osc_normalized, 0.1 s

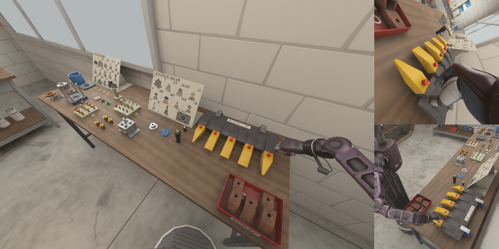R 553 -337 129, 33 -10 -94, 29 96 0, 16, tips 12 19 105, 13 59 105, 5 36 62, -8 34 56, -18 33 50. Base. Camera 129 17 650, 68 17 -71, 25 -97 0

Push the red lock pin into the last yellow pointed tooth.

[-0.002, 0.001, 0.004, 0.000, 0.000, 0.000, 0.55, -0.001, -0.024, 0.000, -0.003, 0.021, 0.001, 0.000, 0.000, 0.000, 0.000, 0.000, 0.000, 0.000, 0.000, 0.000, 0.000, 0.000, 0.000]
